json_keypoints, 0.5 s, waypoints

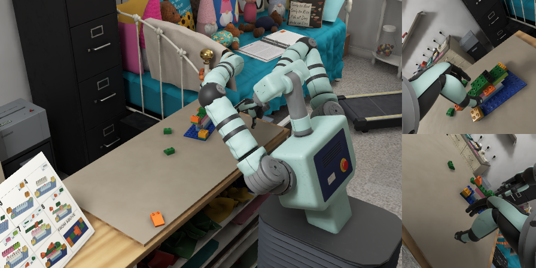R 401 -61 96, -1 0 -100, 97 25 0, 50, tips 13 8 104, 20 70 105, 5 71 105. L 578 -67 143, -1 1 -100, -97 -26 1, 30, tips 13 -10 104, 13 -69 105, 5 -37 62. Base. Camera -489 1369 1092, 52 -67 -53, -79 -61 -1
{"right": {"points": [401.2, -60.9, 215.6, 366.7, -69.3, 95.7, 434.4, -51.9, 95.4], "thumb": [12.6, 7.9, 104.3], "index": [20.1, 70.5, 105.0], "middle": [5.1, 70.6, 105.4]}, "left": {"points": [578.9, -67.5, 263.4, 553.5, -73.3, 143.6, 601.8, -60.4, 143.2], "thumb": [13.0, -10.2, 104.2], "index": [12.8, -68.5, 105.2], "middle": [5.2, -36.9, 62.5]}, "base": [0.0, 0.0, 0.000]}

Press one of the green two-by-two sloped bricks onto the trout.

{"right": {"points": [401.3, -60.9, 215.4, 366.7, -69.4, 95.6, 434.6, -51.9, 95.2], "thumb": [12.6, 7.8, 104.3], "index": [19.9, 70.9, 105.7]}, "left": {"points": [579.0, -67.5, 263.3, 529.2, -79.8, 143.7, 626.4, -54.0, 142.9], "thumb": [13.0, 10.5, 103.1], "index": [19.4, -88.7, 104.3], "middle": [5.2, -88.5, 105.8]}, "base": [-0.1, 0.0, 0.000]}
